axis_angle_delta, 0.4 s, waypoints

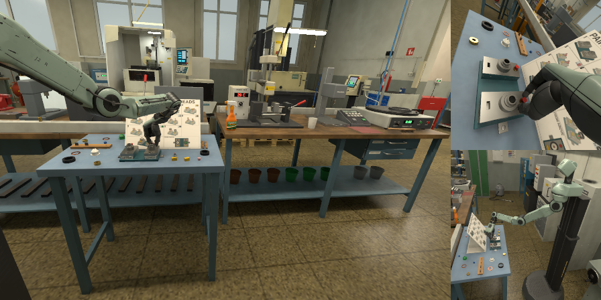R 645 -318 923, 0 0 -100, 63 77 0, 7, tips 20 38 148, 21 74 150, 8 54 77, -13 51 70. Base. Camera -473 -457 1320, 91 -21 -37, -20 -98 5

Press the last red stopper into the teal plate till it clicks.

position: 0.0 0.0 0.7; gripper: 1.0; thumb: 0.0 -0.2 0.1; index: -0.1 0.2 0.0; middle: 0.0 -0.1 0.9; ring: 0.0 -0.1 0.8
base: 0.0 0.0 0.0
